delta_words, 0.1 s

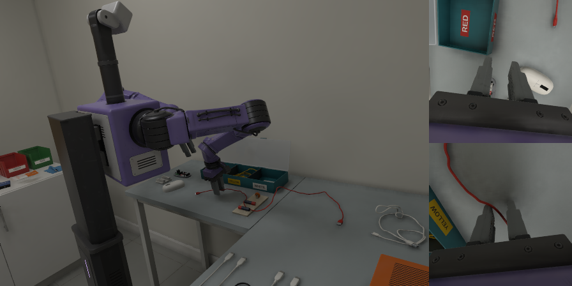R -44 542 1194, 8 98 15, -64 17 -75, 23. L -166 412 1380, 31 95 0, -61 20 -76, 29. Base. Camera 573, -3 26 96, 99 12 0

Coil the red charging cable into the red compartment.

R right 14 up 43 near 9 cw 3 open 5 L right 0 B500500500
